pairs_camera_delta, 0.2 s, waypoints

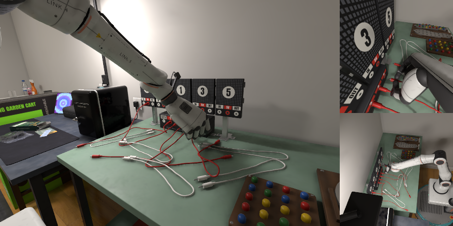R 110 85 697, 19 68 71, 79 32 -52, 0, tips 24 52 155, 26 77 157, 9 64 91, -14 61 81, -31 59 73. Base. Camera 1097, -6 -96 -28

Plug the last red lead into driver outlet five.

position x=+5 y=-2 z=+4 rotation rx=-0.5 ry=+1.6 rz=-0.9 thumb thumb_x=+0 thumb_y=+3 thumb_z=-1 index index_x=+1 index_y=-4 index_z=-2 middle middle_x=+0 middle_y=+0 middle_z=+0 ring ring_x=+0 ring_y=+1 ring_z=-1 little little_x=+1 little_y=+0 little_z=+0 | base forward=+0 left=+0 turn_left=+0.0
